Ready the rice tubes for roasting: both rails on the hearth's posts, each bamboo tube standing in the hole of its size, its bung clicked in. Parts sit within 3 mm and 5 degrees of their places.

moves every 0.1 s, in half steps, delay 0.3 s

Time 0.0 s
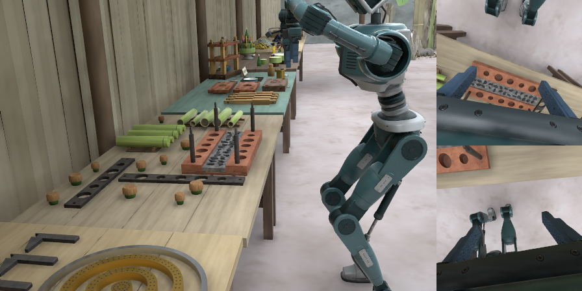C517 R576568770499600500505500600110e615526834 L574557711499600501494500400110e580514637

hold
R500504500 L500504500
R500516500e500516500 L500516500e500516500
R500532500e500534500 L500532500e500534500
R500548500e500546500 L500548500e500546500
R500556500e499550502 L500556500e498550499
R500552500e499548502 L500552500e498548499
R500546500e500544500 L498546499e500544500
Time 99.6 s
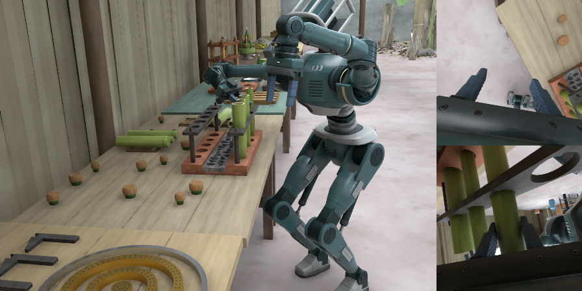C517 R525596698565550442566501575039e500576803 L542570572485598491443499582077e612541611

hold
hold
R486490511
R474478523
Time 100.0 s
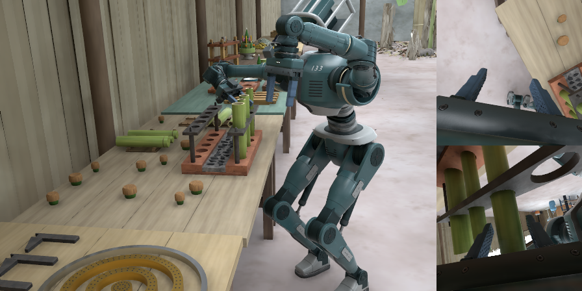C517 R525596698564552443566501575058e500576803 L542570572485598491443499582077e612541611

R458466533502508501500
R449462538505516504500e520480538
R441464541508526506500e525476545
R439470540510534507500
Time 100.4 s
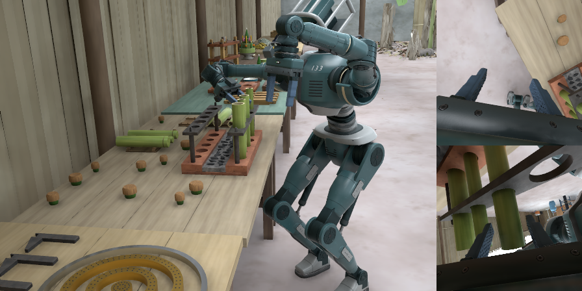C517 R523594700564552443566501575058e501575805 L542570572485598491443499582077e612541611

R439478540512536508500
R440484538512536508500
R441490536512536508500
R441492536512536508500
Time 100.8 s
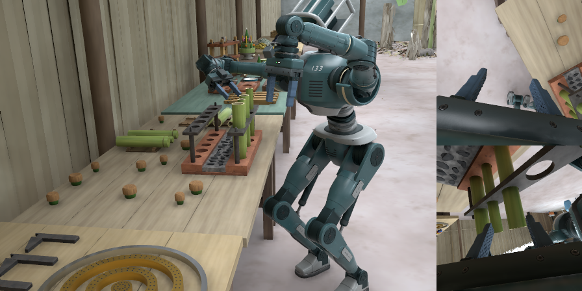C517 R511587708551557436578500562058e505571814 L542570572485598491443499582077e612541611

R443496537513536506500
R443498537512536503500
R445500538512536503500
R445502536514536502500
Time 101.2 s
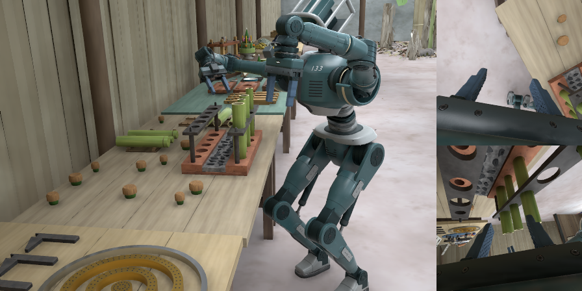C517 R500585715533564430590501543058e510570821 L542570572485598491443499582077e612541611

R447506537514536502500
R447508537514538502500
R451510539513538500500
R454510538513536500500
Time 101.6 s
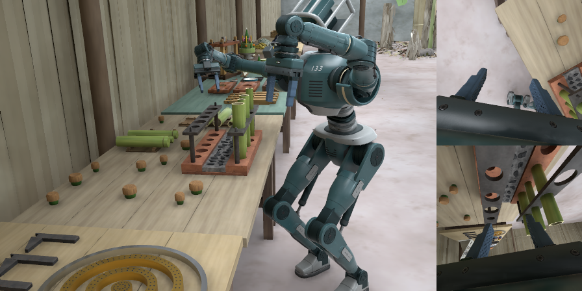C517 R487584723510571431599500515058e514570825 L542570572485598491443499582077e612541611

R454512538514536498500
R454512538514536498500
R455514539512536497500
R457516540512536497500
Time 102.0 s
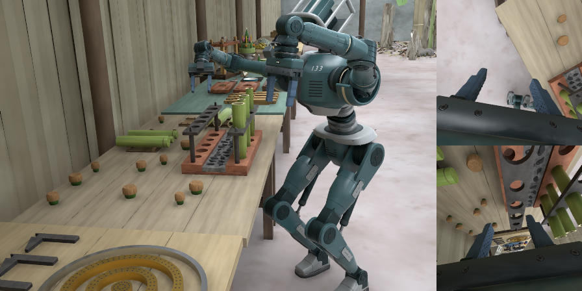C517 R477586731492578438599500488058e515570827 L542570572485598491443499582077e612541611

R457518540513536495500
R459518540512536493500
R462518539512536493500e499492497
R463520542511536494500
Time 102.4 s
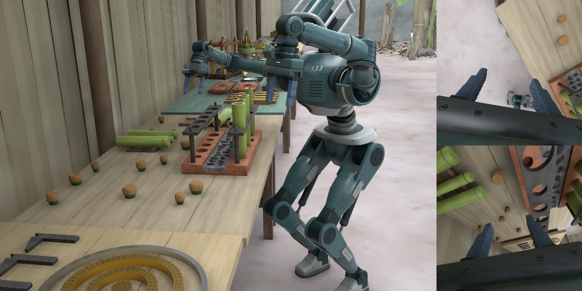C517 R468588738481583447594500466058e516570827 L542570572485598491443499582077e612541611

R463520540510536494500
R463522540511538492500
R465522541510536489500
R467524542510536489500
